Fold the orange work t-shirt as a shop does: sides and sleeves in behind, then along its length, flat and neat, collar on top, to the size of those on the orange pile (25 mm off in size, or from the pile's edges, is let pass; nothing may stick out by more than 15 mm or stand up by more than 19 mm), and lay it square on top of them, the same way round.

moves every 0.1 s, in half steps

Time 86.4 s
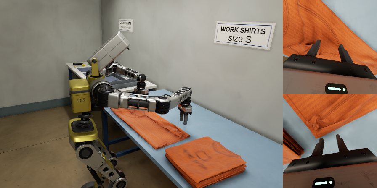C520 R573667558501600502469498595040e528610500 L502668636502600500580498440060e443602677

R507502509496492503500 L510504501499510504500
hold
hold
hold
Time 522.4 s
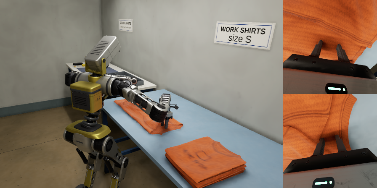C520 R543684573500600500551500414035e525625503 L485685678500600500449500586046e414623668

L500508500
L500508500
R501502502
R501504502
hold
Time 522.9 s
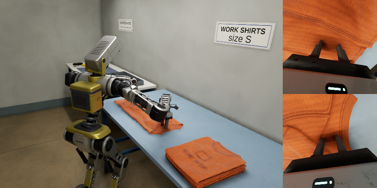C520 R543685573500600500551500414035e525624503 L485685678500600500449500586046e414623667

R500502500
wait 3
R497502495 L497506495
R495504491 L495504491
R493504488 L493504488
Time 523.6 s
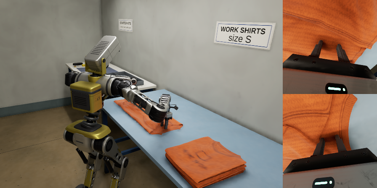C520 R542685572500600501551501414035e524625502 L484685677500600500449500586046e413623668

R493502483 L493504483
R492504482 L492506482
R491504480498500501497 L489506481
R491504480498500501509 L489504481
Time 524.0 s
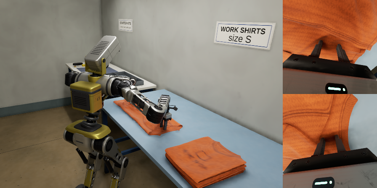C520 R540685568500600501551501414033e520625499 L483685673500600500449500586046e411624669

R489504478 L488506479
R488504479 L488506479
R488504479 L488506479
R489506478 L488506479
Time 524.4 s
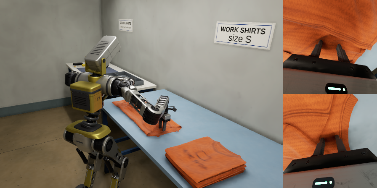C520 R538685564500600501551501414035e516625496 L480685669500600500449500586046e409624670

R488504477 L487506478
R488504477 L487506478
R489506478 L489506478
R489506478 L491506480
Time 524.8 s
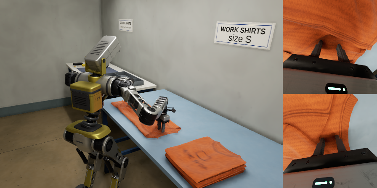C520 R536685560500600501551501414035e510624493 L478685665500600500449500586046e407625671

R489504478 L489506481
R491504480 L489506481
R493506483 L491506485
R494504485 L492504486
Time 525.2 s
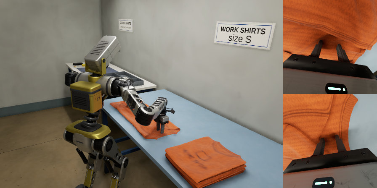C520 R534685557500600501551501414035e506623491 L477685662500600500449500586046e405625672

R495504487 L493504488
hold
hold
hold
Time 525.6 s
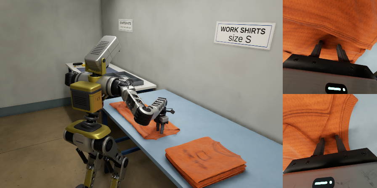C520 R534685556500600501551501414035e504623490 L476685661500600500449500586046e405626672

R498494497498500501511 L496498498
R499482498e502486496 L496490498
R500476500e507480500 L497484499
R499476503e510476501 L498484501
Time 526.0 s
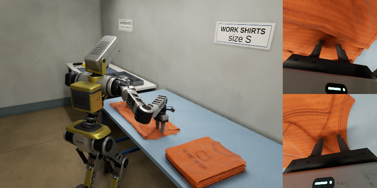C520 R534681555500600500551500414046e505620490 L475683660500600500449500586046e404625672

R500478504e507486500 L499484503
R501480506499500498500 L499486503
R498482513 L498486501
R494484522 L496488500
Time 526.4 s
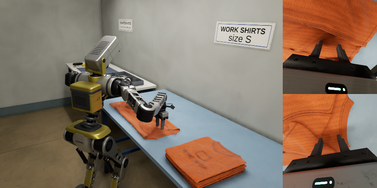C520 R533677558500600500551499414046e507618490 L475679661500600500449500586046e404623673

R493484535 L497490502
R488484547 L495492503
R483486557 L492492502
R479486566e572498548 L489492504497500499500
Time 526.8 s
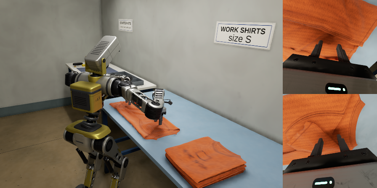C520 R530673568500600499551499414046e517618496 L473677661500600500449500586046e403622673

R478486576e583496565 L487494505
R476486581e586488579 L483494507
R474488585 L482492508
R471488589 L479492508
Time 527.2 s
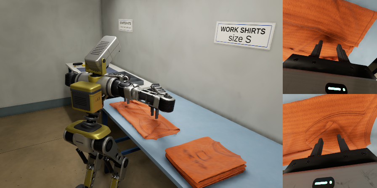C520 R525670587500600499551499414046e536615513 L470676663500600499449501586046e399622675

R471488592 L477494509
R471490592 L476496510499500498500
R471492592 L476494510
R470494590 L476494510
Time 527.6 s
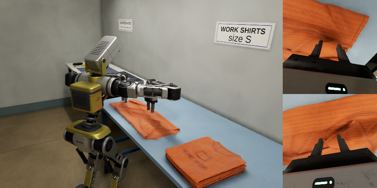C520 R518668607500600499550499414046e549608539 L465674665501600499449502586046e393622676

R469496586e516466609 L476494510498500501500
R471496580e507472598 L476496510
R473498576e498480592 L476496510
R473502572 L476496510
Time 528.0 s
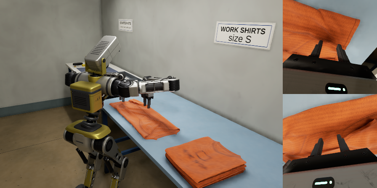C520 R512668624500600499550499414046e551602562 L459674667501600498449502586046e388621678

R471500573 L477498509499500498500
R469500574500500500500 L479498508
R469504577 L481498507
R468506579 L482498506498500501500
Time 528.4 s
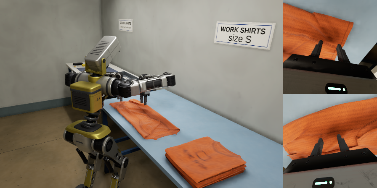C520 R505668641500600498550498414046e547600581 L455673669502600497449503586046e383621678

R469504581500500500500 L484500505
R466504580 L487502505
R466506580499500498500 L489502504
R467506578 L488500503
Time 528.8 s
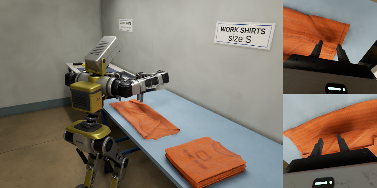C520 R498670659501600497550497414046e538601599 L452673670501600497449503586046e380621678

R469506577 L488500503
R469508574 L489502504
R470508571500498500500 L490504503
R471508566 L490504503
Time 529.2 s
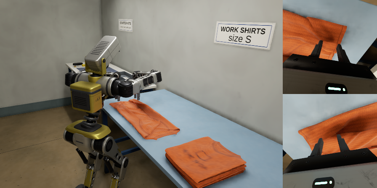C520 R491671675501600496551496414046e527604613 L449674670501600497450504586046e377621679

R475508559 L489504504
R477508555501500497500 L489504504
R480508549 L489504502499500498500e488496500
R481510542 L491504501
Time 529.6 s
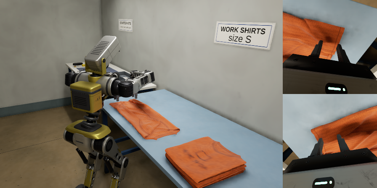C520 R486673686502600496551495414046e515607622 L447674671502600496449504586046e374621678

R484510532500500500500 L492506502
R487510526 L492508502
R491510519 L492506502
R492510514 L494506501
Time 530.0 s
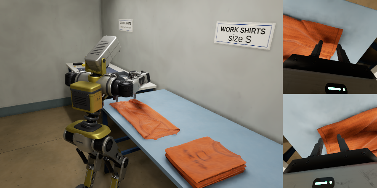C520 R483675691502600495551495414046e506609626 L445676672502600496449504586046e372622678

R494512513 L494508501
R493514511 L494508501
R495514508 L494508501
R497514506 L496508500
